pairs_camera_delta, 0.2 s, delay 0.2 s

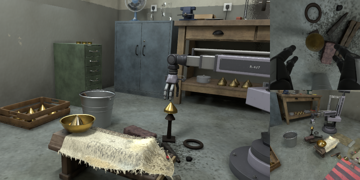R 243 43 1499, -4 98 21, -51 16 -85, 106, tips 18 -61 147, 18 61 147, -18 61 147, -18 -61 147. Camera 662, 3 -98 -21

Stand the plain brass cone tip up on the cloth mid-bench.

position x=-2 y=+47 z=+10 grip=+1 thumb thumb_x=+0 thumb_y=+0 thumb_z=+0 index index_x=+0 index_y=+0 index_z=+0 middle middle_x=+0 middle_y=+0 middle_z=+0 ring ring_x=+0 ring_y=+0 ring_z=+0
